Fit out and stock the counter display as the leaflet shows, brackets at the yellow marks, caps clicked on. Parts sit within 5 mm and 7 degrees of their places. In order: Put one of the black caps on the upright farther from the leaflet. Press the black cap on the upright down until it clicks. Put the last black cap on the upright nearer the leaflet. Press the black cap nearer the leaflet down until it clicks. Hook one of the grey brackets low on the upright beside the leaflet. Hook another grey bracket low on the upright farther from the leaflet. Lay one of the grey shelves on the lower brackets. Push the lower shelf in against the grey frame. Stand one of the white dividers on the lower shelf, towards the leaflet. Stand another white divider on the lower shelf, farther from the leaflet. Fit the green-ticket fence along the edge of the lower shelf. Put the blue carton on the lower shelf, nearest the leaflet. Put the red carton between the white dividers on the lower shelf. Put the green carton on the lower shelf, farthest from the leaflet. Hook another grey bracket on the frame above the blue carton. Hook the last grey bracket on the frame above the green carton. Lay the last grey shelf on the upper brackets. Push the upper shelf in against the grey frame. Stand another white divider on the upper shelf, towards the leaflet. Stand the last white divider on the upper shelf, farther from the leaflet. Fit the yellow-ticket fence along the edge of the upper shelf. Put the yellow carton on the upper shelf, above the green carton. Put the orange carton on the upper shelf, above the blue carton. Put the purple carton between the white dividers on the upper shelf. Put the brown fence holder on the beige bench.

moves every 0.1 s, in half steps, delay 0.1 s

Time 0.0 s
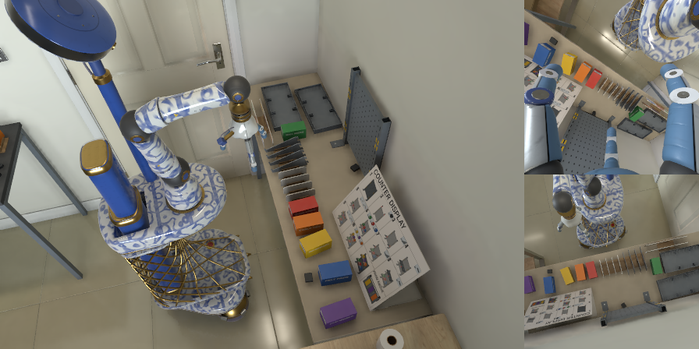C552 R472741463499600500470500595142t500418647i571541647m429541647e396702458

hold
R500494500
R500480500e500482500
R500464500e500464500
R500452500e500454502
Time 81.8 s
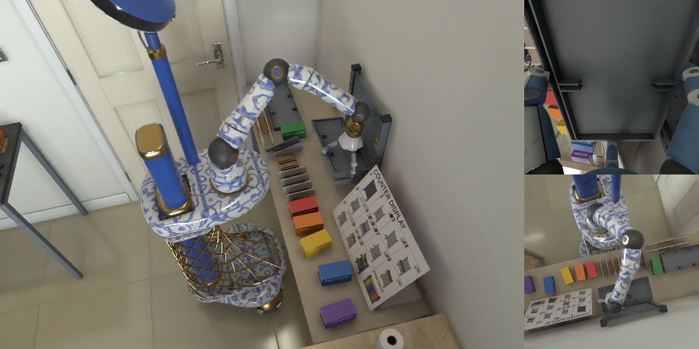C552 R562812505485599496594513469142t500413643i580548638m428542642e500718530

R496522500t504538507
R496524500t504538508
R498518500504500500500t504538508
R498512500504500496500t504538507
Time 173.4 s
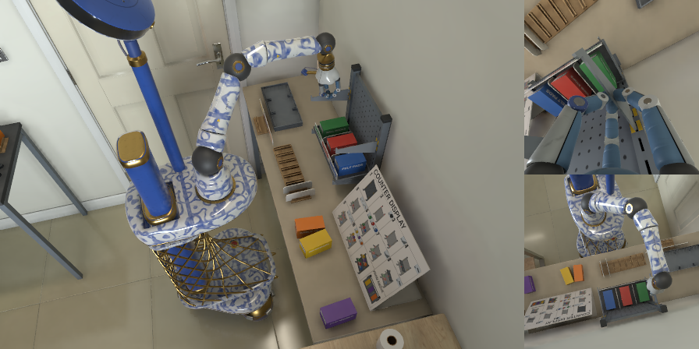C552 R551774559511599503573490568000t500495646i508506646m495503645e466713534

R506498500
R504498496502500500500
hold
hold
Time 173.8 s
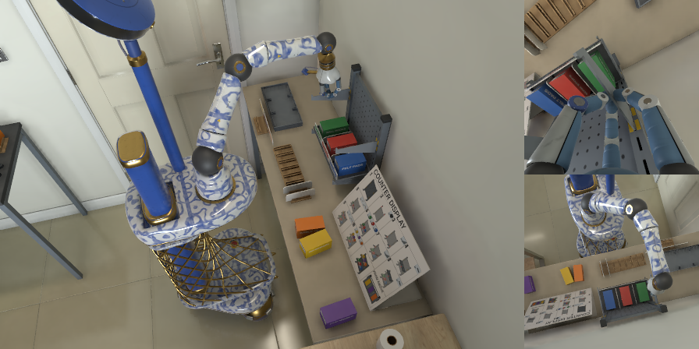C552 R552773559511599503573490568000t500495646i508506646m495503645e467713534

hold
R504498500500500502500
R508496500498500504500
R510496500498500506500
R508498502
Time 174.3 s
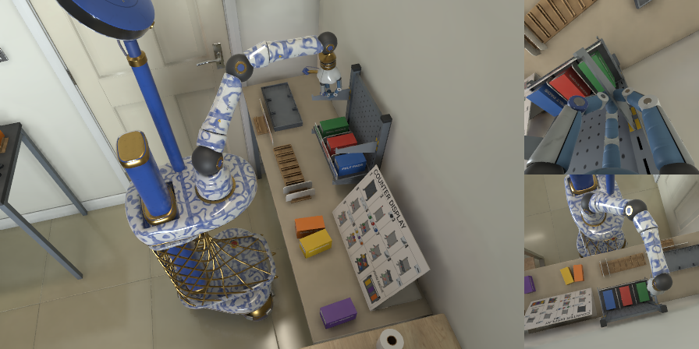C552 R552773559509600503573491568000t500495646i508506646m495503645e469714534

R504502502500500502500
R502508500
R500514500
R500516500t500523484i472483477m526485477
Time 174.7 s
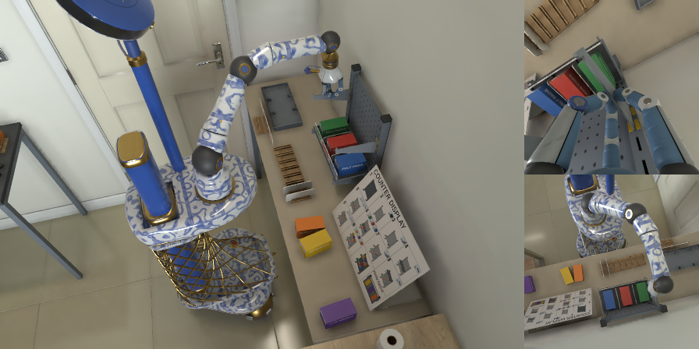C552 R553774560507600502573493568000t500495646i508506646m495503645e471716534

Rt500508496i489493494m510494494
Rt500499500i500501500m499500500
R502504500500500502500t500499500i501500500m499501500
Rt500499499i501501499m499501499
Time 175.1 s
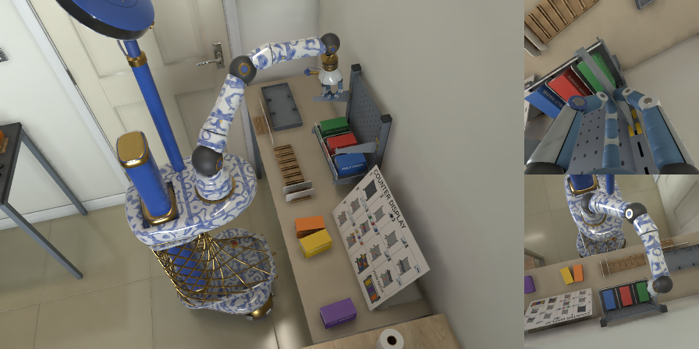C552 R553775560507600502573493568000t500494647i509506647m494503646e471716534

Rt500499499i501501499m499501499
Rt500493499i504502499m496503500
Rt500490500i506503500m494503501
Rm495503501
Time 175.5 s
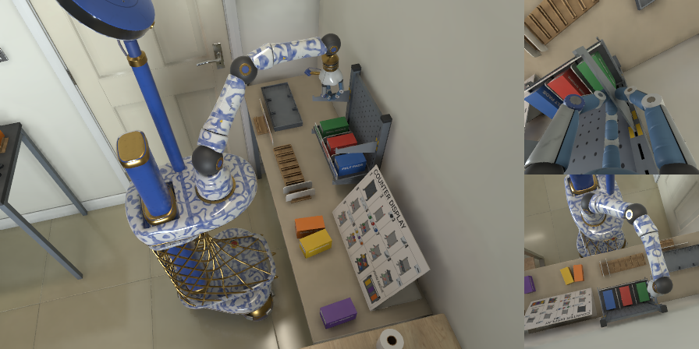C552 R553776560506600502573494568006t500491646i512508646m491505645e471716534

Rt500497501i502500501
Ri499499500
Rt500501500m499501500
Ri498499500
hold
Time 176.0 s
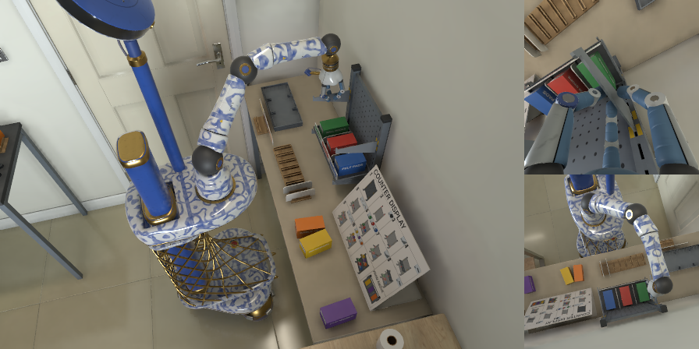C552 R553776560506600502573494568017t500484647i515509646m486508646e471716534

hold
R496480498
R492462498
R486452502500502500500
R478452504500506500500t500497500i503502500m497501500
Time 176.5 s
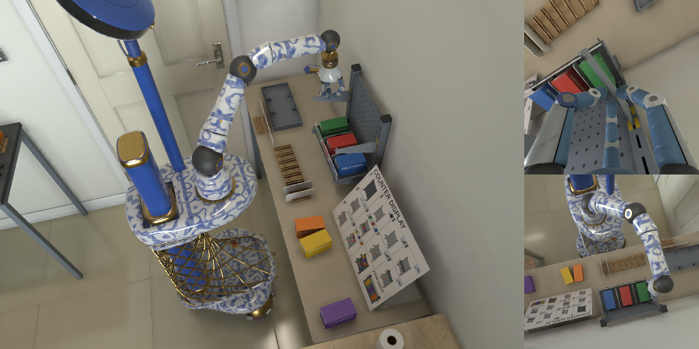C552 R552771559506600502573494568017t500484646i514508647m486508646e471715533

R472452508500508500500t500491500i507504500m492504500e480488500
R466456513500510502500t500486500i512507500m488507500
R466460515500512502500t500483500i515508500m485509500
R466460515500512502500t500483500i516509500m484509500
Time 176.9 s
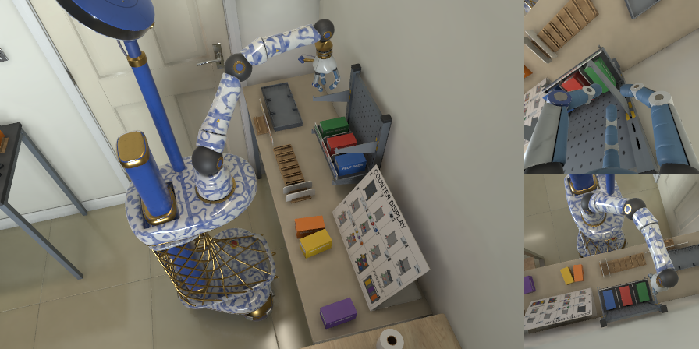C552 R546761562506600502577494563036t500473647i522513647m477513646e467712533

R462462515500514502500t500483500i517510500m484509500
R460468519500514502500t500482500i517510500m484509500
R456480523502516500500t500482500i517510500m484510500
R454494527502516502500t500482500i516509500m483510500
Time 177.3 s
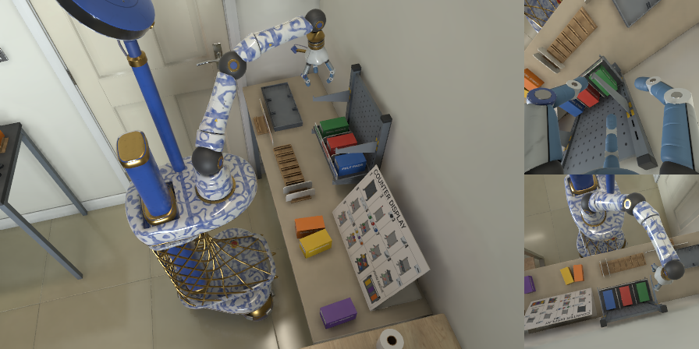C552 R539754565506600502583494555081t500451647i542524647m459524647e463710533

R456508527500516502500t500482500i516509500m483510500
R462522527500516502500t500485500i516509500m484509500
R466534527500514502500t500481500i516509500m484509500
R468538527500512502500t500485498i516509497m485509497
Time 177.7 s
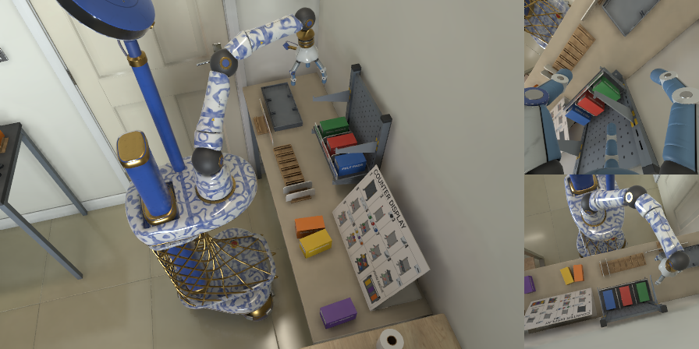C552 R530757571505600502589495545127t500429647i562536647m438536647e455708534

R472540524500512500500t500483494i515509493m485509493e472510520
R472540524500512500500t500484490i515509490m485509490
R472540524500512500500t500483489i515509489m485509489
R472540522500512502500t500488491i510506492
